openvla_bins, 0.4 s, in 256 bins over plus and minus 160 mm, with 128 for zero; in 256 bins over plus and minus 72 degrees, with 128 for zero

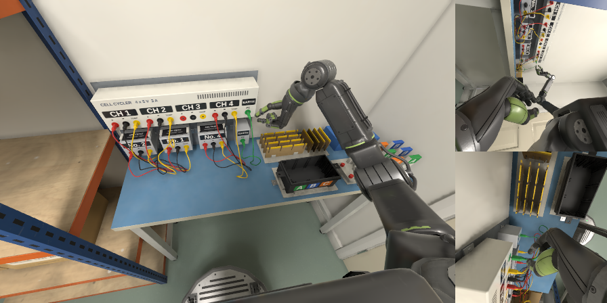R 113 -125 608, -84 4 54, 42 68 60, 1, tips 9 38 123, 15 63 126, 6 44 66, -10 42 57, -22 41 52. L -217 418 383, 75 -48 -47, -7 64 -77, 10, tips 15 -34 125, 21 -59 126, 4 -59 126, -13 -60 122, -28 -62 109. Base. Head -9 49. Camera 611, 0 -66 -75

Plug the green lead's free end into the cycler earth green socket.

126 141 118 142 123 63 7 129 127 128 129 127 128 128 128 132 128 126 131 129 127 131 128 128 128 128 128 128 26 128 128 128 128 128 128 128 128 128 128 128 128 128 128 128 128 128 128 128 128
